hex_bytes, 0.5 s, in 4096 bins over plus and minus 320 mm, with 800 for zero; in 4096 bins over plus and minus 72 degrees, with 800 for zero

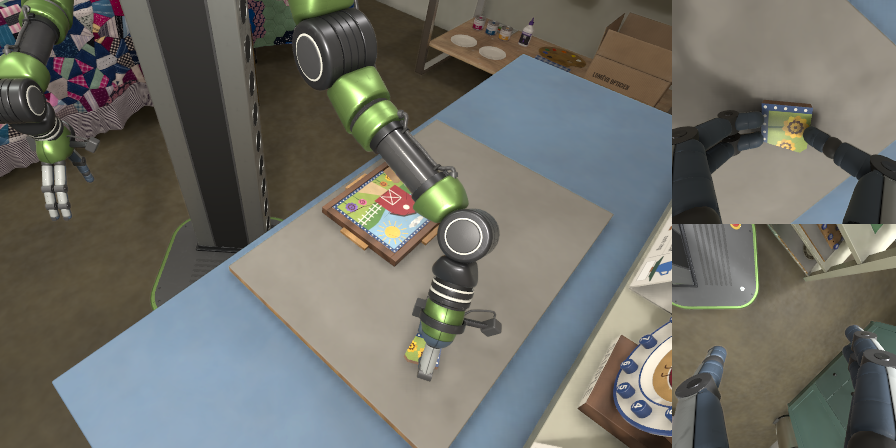R -522 662 632, 3 97 -24, 8 -24 -97, 126, tips 0 -75 146, 12 74 147, -12 74 147. L 182 669 304, -1 100 0, -31 0 -95, 38, tips 0 28 129, 12 -27 131, -12 -28 131. Base. Camera 1496, 4 76 65, 100 -5 0

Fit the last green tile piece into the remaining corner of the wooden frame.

8008008008008008000008008008008008008008008008007E97BA73E8058097DFD0F8007E77EF8008147FA8008147FA800800800
